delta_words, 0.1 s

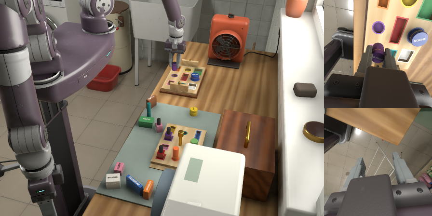R -268 660 487, 0 100 0, 30 0 -95, 60. L 72 764 1397, -1 100 -1, 96 0 -28, 26. Base. Camera 1722, 1 60 80, 100 -1 0

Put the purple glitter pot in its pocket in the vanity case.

R right 0 L right 4 down 22 away 28 tipaway 1 close 26 B500500500
